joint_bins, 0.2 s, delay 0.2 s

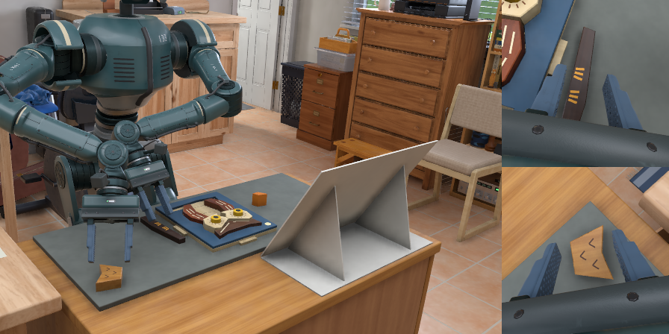R joints 79 52 -102 96 -141 68 92, 576 -342 73, 54 -33 -77, -52 -85 1, 58. L joints 74 -15 -104 80 -141 90 109, 442 -143 63, 62 9 -78, 13 -99 0, 42. Torso joints 421. Base. Camera 1456 -781 633, -69 63 -35, 65 76 7

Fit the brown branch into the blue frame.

128 128 128 128 128 128 128 135 125 128 125 125 126 125 129 98 128 128 128 128
